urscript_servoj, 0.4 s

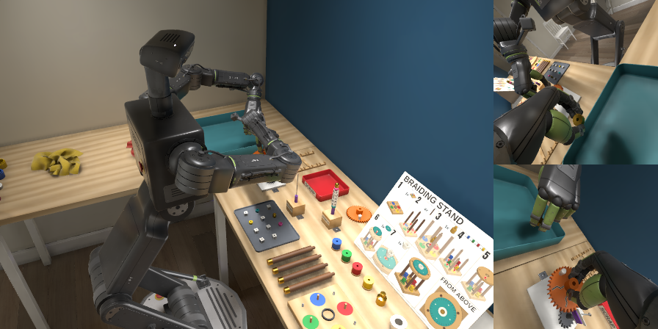R joints 72 -5 -85 84 38 -77 64, 460 184 122, 0 0 -100, 90 45 1, 14, tips 15 29 124, 25 59 126, 6 57 125, -10 42 56, -22 42 51. L joints 87 52 -101 62 -52 94 65, 468 352 130, -2 0 -100, 54 84 -1, 17, tips 15 -28 124, 24 -60 125, 6 -61 125, -10 -43 56, -22 -41 51. Torso joints 420. Base. Camera -183 -1013 983, 35 75 -57, 90 -43 -1
servoj([1.2504, -0.0896, -1.4839, 1.4678, 0.6604, -1.3361, 1.1167]) # right
rq_move(217) # right
set_thumb([0.015, 0.029, 0.124]) # right
set_index([0.025, 0.059, 0.126]) # right
set_middle([0.006, 0.057, 0.125]) # right
set_ring([-0.010, 0.042, 0.056]) # right
set_little([-0.022, 0.042, 0.051]) # right
servoj([1.5270, 0.9084, -1.7579, 1.0787, -0.8991, 1.6476, 1.1335]) # left
rq_move(210) # left
set_thumb([0.015, -0.028, 0.124]) # left
set_index([0.024, -0.060, 0.125]) # left
set_middle([0.006, -0.061, 0.125]) # left
set_ring([-0.010, -0.043, 0.056]) # left
set_little([-0.022, -0.041, 0.051]) # left
set_torso([0.420])
set_base([0.000, 0.000, 0.0000])

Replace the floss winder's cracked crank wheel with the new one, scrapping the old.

servoj([1.3350, -0.0582, -1.4931, 1.2476, 0.8129, -1.1573, 0.9406]) # right
rq_move(254) # right
set_thumb([0.017, 0.046, 0.119]) # right
set_index([0.022, 0.048, 0.122]) # right
set_middle([0.005, 0.050, 0.122]) # right
set_ring([-0.010, 0.043, 0.056]) # right
set_little([-0.021, 0.042, 0.051]) # right
servoj([1.5280, 0.9084, -1.7578, 1.0799, -0.8992, 1.6477, 1.1350]) # left
rq_move(251) # left
set_thumb([0.016, -0.040, 0.121]) # left
set_index([0.022, -0.052, 0.123]) # left
set_middle([0.006, -0.057, 0.123]) # left
set_ring([-0.011, -0.043, 0.055]) # left
set_little([-0.021, -0.041, 0.051]) # left
set_base([0.000, 0.000, 0.0001])
